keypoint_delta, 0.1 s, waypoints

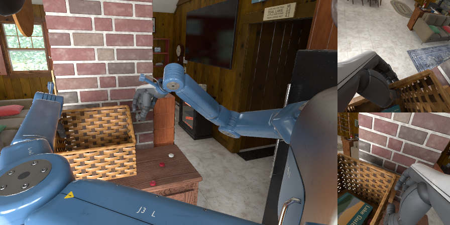R -145 317 892, -42 91 2, -37 -19 91, 27, tips 23 32 155, 24 100 156, 9 62 103, -14 59 89, -30 55 82. L -468 393 811, 14 66 74, 92 -36 15, 11, tips 21 -47 175, 30 -76 177, 5 -82 178, -18 -82 172, -40 -79 155. Camera 617, 1 32 95, 100 -2 0

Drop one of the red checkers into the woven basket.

R537533519501499503509503497t500501500i500499500m500500501r500500502l500500501 L498499498493502500514495504t506474492i499513494m501513494r501508497l500502500
